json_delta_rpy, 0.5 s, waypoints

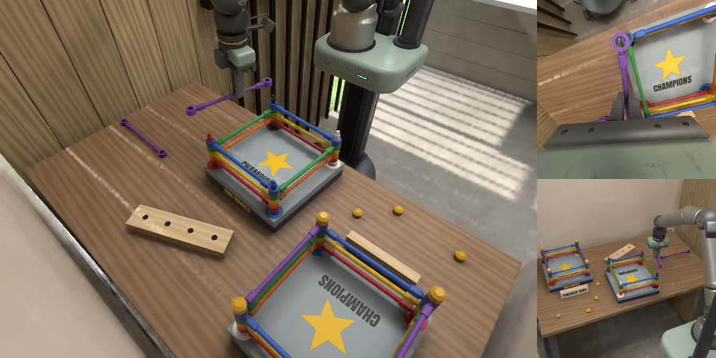R 567 -4 200, 0 0 -100, 26 96 0, 8. Base. Camera 1035 531 654, -49 -46 -74, -67 74 -2

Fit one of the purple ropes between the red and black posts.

{"arm": {"position": {"x": -4.4, "y": 29.5, "z": -22.3}, "rotation": {"roll": 0.3, "pitch": 0.2, "yaw": 11.4}, "grip": 0.00}, "base": {"forward": 0.0, "left": 0.2, "turn_left": 0.0}}
